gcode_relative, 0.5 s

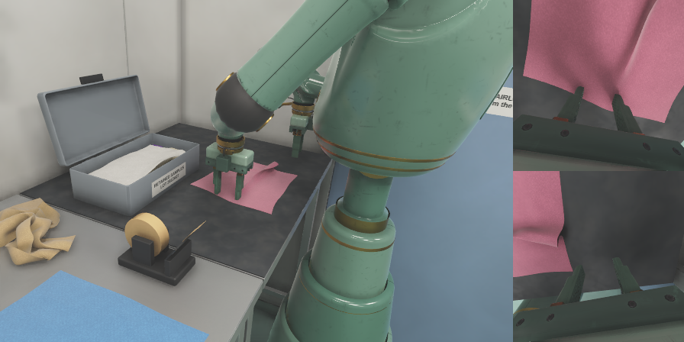R 214 -255 56, -1 0 -100, 1 -100 0, 48. L 336 19 13, 0 -2 -100, -100 7 0, 48. Base. Camera 57 779 455, 24 -88 -42, -95 -30 9

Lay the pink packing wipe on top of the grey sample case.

T2 G91 G1 X1.2 Y21.8 Z0.0
